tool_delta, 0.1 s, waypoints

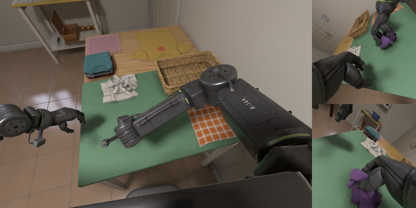R -137 564 254, -8 100 -2, -32 -1 95, 14, tips 13 20 105, 18 47 106, 3 47 105, -11 42 103, -24 42 92. L -308 500 242, 0 100 0, -64 0 -77, 33, tips 13 -17 105, 18 -62 105, 3 -62 105, -11 -63 102, -23 -64 92. Base. Head -8 55. Camera 1412, 0 82 57, 100 0 0

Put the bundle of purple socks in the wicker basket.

R498502481499500500486t501513497i499492497m501496498r500498499l500501500 L500500500500500501499t500500500i500500500m500499500r500500500l500499500 B500500500 E502499
